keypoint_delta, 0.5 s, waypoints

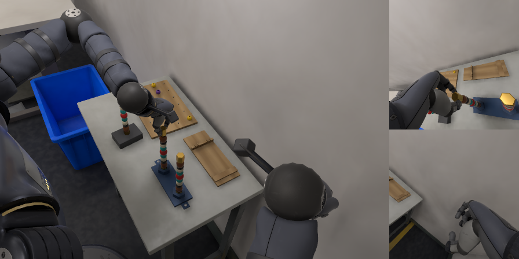R 216 510 266, 0 100 0, 78 0 62, 21, tips 16 22 106, 17 73 107, 6 44 74, -10 40 66, -22 39 59. L -57 664 604, -1 100 -1, -48 -1 -88, 8, tips 15 -30 124, 15 -61 125, 6 -45 63, -10 -43 56, -22 -42 51. Base. Camera 895, 5 74 67, 100 -6 0

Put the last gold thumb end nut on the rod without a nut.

R500500500504500503496500498t500501500i501500500m500500499r500500499l501499500 L500506500505500507497499492t501490497i502508498m500500500r500501500l500500500
